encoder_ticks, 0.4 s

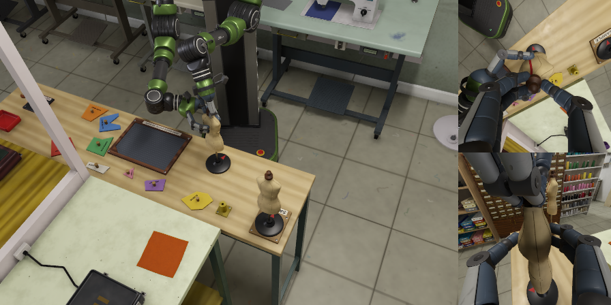R joints 2 25 55 82 -93 -4, 688 -25 240, 61 77 -17, 78 -62 0, 43, tips 0 -31 145, 12 29 146, -12 29 146. L joints -27 43 68 -30 -86 -132, 693 -24 307, -2 0 -100, 90 44 -2, 14, tips 0 17 144, 12 -15 146, -12 -13 145. Torso joints 816. Base. Camera 1709 183 1338, -62 -10 -78, -5 100 -8
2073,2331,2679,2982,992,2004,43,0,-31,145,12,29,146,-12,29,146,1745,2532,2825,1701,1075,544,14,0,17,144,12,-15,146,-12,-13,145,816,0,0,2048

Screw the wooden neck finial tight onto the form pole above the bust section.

2073,2332,2677,2981,992,2003,28,0,3,132,12,0,136,-12,2,137,1770,2489,2904,1860,1167,266,15,0,19,144,12,-17,146,-12,-15,145,816,0,0,2048
